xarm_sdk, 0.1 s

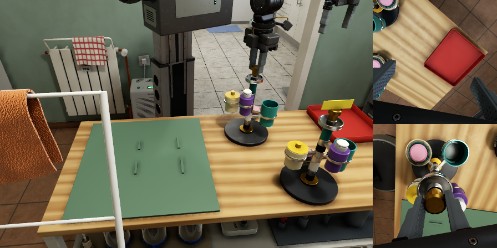R 496 3 280, 0 0 -100, 100 -4 0, 29. L 563 264 393, 0 0 -100, 0 100 0, 110. Base. Camera 1111 -619 647, -71 40 -58, 50 87 0
right.set_servo_cartesian([496.3, 3.2, 280.1, -179.9, 0.1, 87.6])
right.set_gripper_position(224)
left.set_servo_cartesian([562.7, 264.1, 393.2, -180.0, -0.1, -180.0])
left.set_gripper_position(850)
base.move(0.0, 0.0, 0.0)

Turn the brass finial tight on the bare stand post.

right.set_servo_cartesian([496.4, 3.3, 281.1, -179.9, 0.1, 58.1])
right.set_gripper_position(7)
left.set_servo_cartesian([562.5, 264.1, 393.2, -180.0, -0.1, -179.9])
